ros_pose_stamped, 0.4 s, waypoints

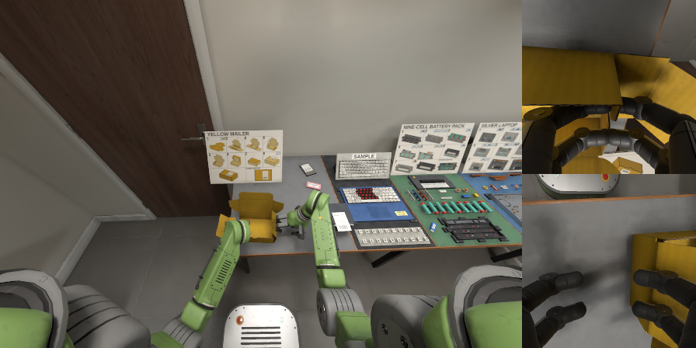R 450 -117 39, 2 37 -93, 5 93 37, 47, tips 18 -32 131, 18 32 131, -18 32 131, -18 -32 131. L 467 107 30, 48 12 -87, -6 99 10, 0, tips 19 8 130, 18 -5 129, -18 -5 129, -18 5 129. Base. Camera 109 -1 811, 66 -1 -75, -1 -100 0
right_pose: {position: {x: 0.4495, y: -0.1174, z: 0.0385}, orientation: {x: 0.027, y: 0.982, z: 0.189, w: 0.005}}
right_gripper: {position: 0.0474}
right_thumb: {thumb_x: 0.0181, thumb_y: -0.0319, thumb_z: 0.1310}
right_index: {index_x: 0.0184, index_y: 0.0315, index_z: 0.1311}
right_middle: {middle_x: -0.0184, middle_y: 0.0317, middle_z: 0.1306}
right_ring: {ring_x: -0.0184, ring_y: -0.0324, ring_z: 0.1309}
left_pose: {position: {x: 0.4672, y: 0.1065, z: 0.0303}, orientation: {x: -0.017, y: 0.967, z: 0.058, w: 0.249}}
left_gripper: {position: 0.0000}
left_thumb: {thumb_x: 0.0190, thumb_y: 0.0081, thumb_z: 0.1303}
left_index: {index_x: 0.0184, index_y: -0.0050, index_z: 0.1286}
left_middle: {middle_x: -0.0184, middle_y: -0.0048, middle_z: 0.1289}
left_ring: {ring_x: -0.0184, ring_y: 0.0053, ring_z: 0.1291}
base: {forward: 0.0000, left: 0.0000, turn_left: 0.000}

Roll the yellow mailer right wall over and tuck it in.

right_pose: {position: {x: 0.4571, y: -0.0544, z: 0.0496}, orientation: {x: 0.027, y: 0.981, z: 0.190, w: 0.004}}
right_gripper: {position: 0.0411}
right_thumb: {thumb_x: 0.0181, thumb_y: -0.0279, thumb_z: 0.1310}
right_index: {index_x: 0.0184, index_y: 0.0258, index_z: 0.1312}
right_middle: {middle_x: -0.0184, middle_y: 0.0266, middle_z: 0.1309}
right_ring: {ring_x: -0.0184, ring_y: -0.0274, ring_z: 0.1309}
left_pose: {position: {x: 0.4660, y: 0.1066, z: 0.0256}, orientation: {x: -0.018, y: 0.967, z: 0.060, w: 0.248}}
left_thumb: {thumb_x: 0.0180, thumb_y: -0.0119, thumb_z: 0.1123}
left_index: {index_x: 0.0174, index_y: 0.0200, index_z: 0.1116}
left_middle: {middle_x: -0.0184, middle_y: 0.0215, middle_z: 0.1056}
left_ring: {ring_x: -0.0184, ring_y: -0.0215, ring_z: 0.1062}
base: {forward: -0.0001, left: 0.0001, turn_left: 0.000}
